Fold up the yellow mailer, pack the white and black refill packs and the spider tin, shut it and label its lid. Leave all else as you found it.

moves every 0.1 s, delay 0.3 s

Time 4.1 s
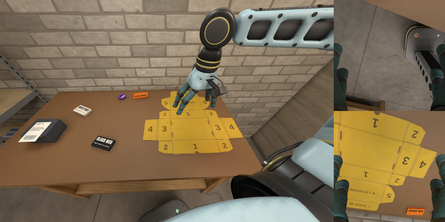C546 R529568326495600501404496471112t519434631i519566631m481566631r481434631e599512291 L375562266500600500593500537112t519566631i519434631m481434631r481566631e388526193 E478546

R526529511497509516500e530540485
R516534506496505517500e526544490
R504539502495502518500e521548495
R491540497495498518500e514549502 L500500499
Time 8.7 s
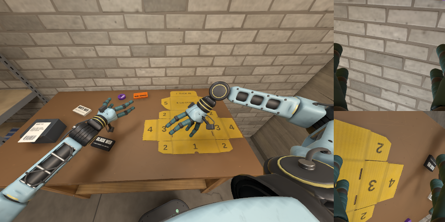C546 R518603322443579477427438471112t519434631i519566631m481566631r481434631e614558293 L444601360526524594404515523112t519566631i519434631m481434631r481566631e395593237 E478546

L517508463451488497500e513466539
L516500455454491501500e514468534
L513492452458494504500e515469530
L510486452463496506500e514470525
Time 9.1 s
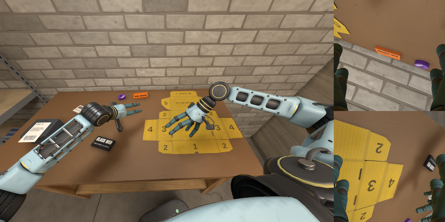C546 R518603322443579477427438471112t519434631i519566631m481566631r481434631e614558293 L450612356516573567407533486112t519566631i519434631m481434631r481566631e400585253 E478546

L507483456468497507500
L504482461474498507500
L502483468479499507500
L500486475484500505500e508486510
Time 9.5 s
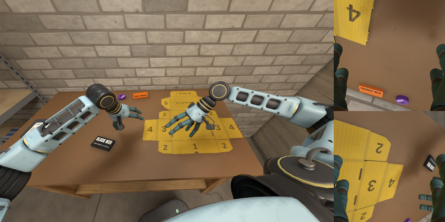C546 R518603322443579477427438471112t519434631i519566631m481566631r481434631e614558293 L454610339509596527408518466112t519566631i519434631m481434631r481566631e404574263 E478546

L500490483490500504500
L499494491495500502500
hold
hold
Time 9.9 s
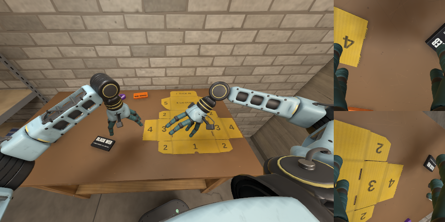C546 R518603322443579477427438471112t519434631i519566631m481566631r481434631e614558293 L455604328501600503407502463112t519566631i519434631m481434631r481566631e408568268 E478546

hold
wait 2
L499499498
hold
hold
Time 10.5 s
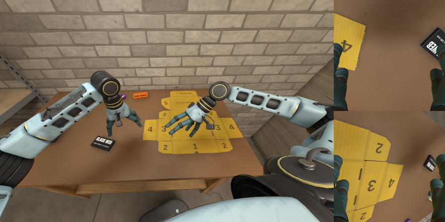C546 R518603322443579477427438471112t519434631i519566631m481566631r481434631e614558293 L455603327500600500407500463112t519566631i519434631m481434631r481566631e408566269 E478546

hold
B500498497
B501491487
B501479470
B501467454
B501459442
L506499500 B501454435
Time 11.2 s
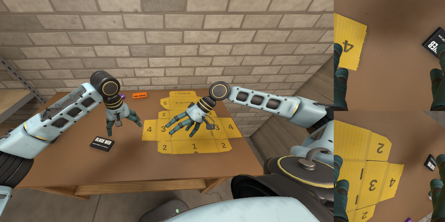C546 R519603322443579477427438470112t519434631i519566631m481566631r481434631e616558294 L455603327500600500407500463112t519566631i519434631m481434631r481566631e409566269 E478546

B500453434
L499499497500500500500 B500457439
B501464448
B501474462
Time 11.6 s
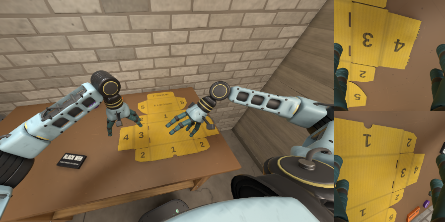C546 R518603321443579477427438471112t519434631i519566631m481566631r481434631e614558293 L455603326500600500407500463112t519566631i519434631m481434631r481566631e408566268 E478546

B500485479
hold
hold
hold
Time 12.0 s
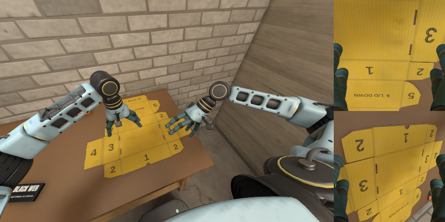C546 R517603321442578477427438471112t519434631i519566631m481566631r481434631e612558293 L454603326499600500407499463112t519566631i519434631m481434631r481566631e406566268 E478546

hold
hold
hold
hold
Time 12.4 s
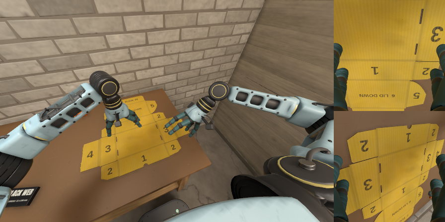C546 R518603322443579477427438470112t519434631i519566631m481566631r481434631e615558294 L455603326500600500407500463112t519566631i519434631m481434631r481566631e408566269 E478546

hold
hold
hold
hold
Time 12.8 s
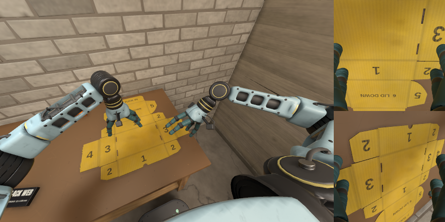C546 R518603322443579477427438471112t519434631i519566631m481566631r481434631e614558293 L455603326500600500407500463112t519566631i519434631m481434631r481566631e408566268 E478546

E502501
E518508
E545520
E571531
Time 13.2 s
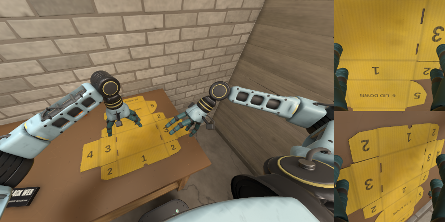C546 R518603322443579477427438471112t519434631i519566631m481566631r481434631e614558293 L455603327500600500407500463112t519566631i519434631m481434631r481566631e408566269 E478546

E579534
E565528
hold
hold
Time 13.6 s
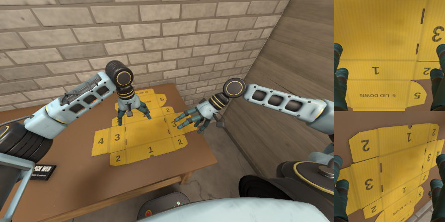C550 R531602319440579485424438482112t519434631i519566631m481566631r481434631e622557277 L470602333500600500403500477112t519566631i519434631m481434631r481566631e415565283 E487550

hold
hold
hold
hold
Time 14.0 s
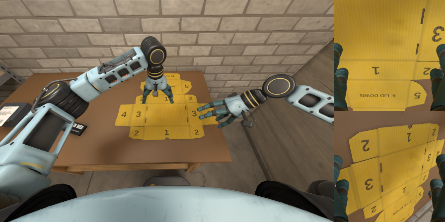C555 R550600312438579499421438499112t519434631i519566631m481566631r481434631e629555251 L493600339500600500400500499112t519566631i519434631m481434631r481566631e428564302 E500555

hold
R499504499t500512500i500488500m500488500r500512500 L501518499e499499500
R499508499 L503536499e499505499
R499512499t500511500i500489500m500489500r500511500 L503546499
R499513499t500510499i500490499m500490499r500510499 L502545499
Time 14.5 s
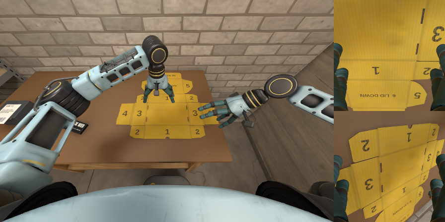C555 R550600312438579499421438499112t519435631i519565631m481565631r481435631e629555251 L493601340500600500400500499112t519566631i519434631m481434631r481566631e428564303 E500555

R498513498t500511498i500490500m500490500r500510500 L500543499
R498513498t500511493i500489495m500489495r500511495 L499542499
R498513498t500515485i500488488m500488488r500512488 L499537498
R499513499t500515484i500483482m500483482r500517482 L499529499
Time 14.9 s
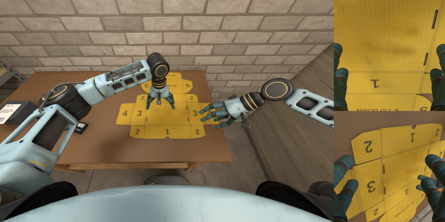C555 R550604312438579499421438499083t519451631i519550631m481550631r481450631e629556251 L495615340500600500400500499112t519566631i519434631m481434631r481566631e428566302 E500555

R499513499t500506496i500492497m500492497r500508497 L499522499
R499512499t500508498i500483494m500483494r500517494 L499517499
R499512498t500501498i500498497m500498497r500502497 L499510499
R499512498t500509494i500487493m500487493r500513493
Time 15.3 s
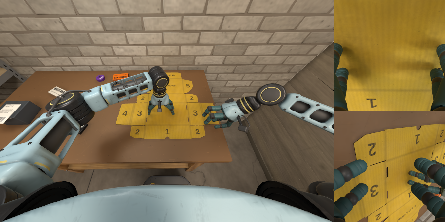C555 R550609312438578499422438499048t519469616i519534619m481534619r481466619e629557251 L495628340500600500400500499112t519566631i519434631m481434631r481566631e429572301 E500555

R499513500t500499496i500503495m500503495r500497495
R498513500t500503497i500496496m500496496r500504496
R498513500t500509494i500487491m500487491r500513491
R498513499t500497500i500504499m500504499r500496499
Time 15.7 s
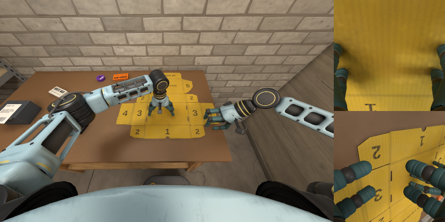C555 R550613312438579499422438499032t519475613i519524615m481524615r481476615e629558252 L495630340500600501400500499112t519567631i519434631m481434631r481567631e429574301 E500555

R498513500t500494502 Lr500498500
R497513500 Lt500498501r500498501
R497513500i500505501m500505501r500495501
R497513500
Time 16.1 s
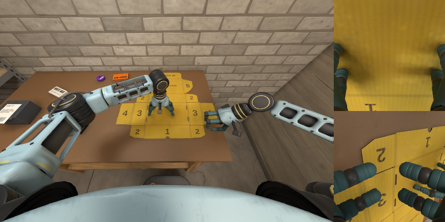C555 R549618312438578499422438499028t519477611i519521611m481521611r481479611e628560253 L495630340500600500400500499112t519567631i519434631m481434631r481567631e429574301 E500555

R497513500
R497513500 Li500501501
R497513499 Lr500498501
R497512499
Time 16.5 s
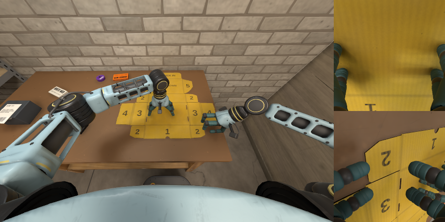C555 R549623312438578499422438499040t519472613i519528613m481528613r481472613e628562254 L495630340500600500400500499112t519567631i519434631m481434631r481567631e429574301 E500555

R498508500 Lt500498501
R499504500 Lm500501501
hold
Li500502500r500497501
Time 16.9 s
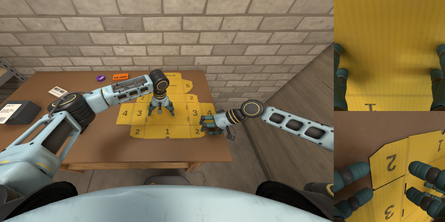C555 R548627312438578499422438499040t519472613i519528613m481528613r481472613e627564255 L495630340500600500400500499112t519566631i519433631m481434631r481567631e429574301 E500555

hold
Lm500501500
Lt500497500
hold
R498499501
hold
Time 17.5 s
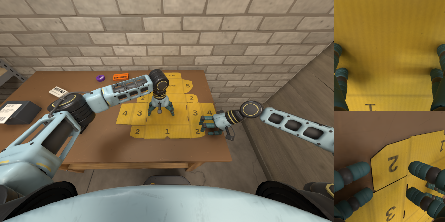C555 R548628312438579499421438499040t519472613i519528613m481528613r481472613e627564255 L495630340500600500400500499112t519566631i519434631m481434631r481566631e429574301 E500555

Lt500498501
R499500500
Lt500498502i500502501m500502501
hold
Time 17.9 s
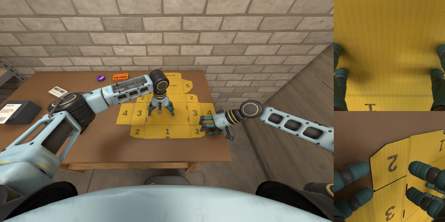C555 R548628312438579499421438499040t519472613i519528613m481528613r481472613e627564255 L495630340500600501400500499112t519566630i519433630m481433631r481566631e429574301 E500555

Li500503502
R499502500
R500506500 Lt500497501
R498507500 Lr500497501
R494505500
R490502500
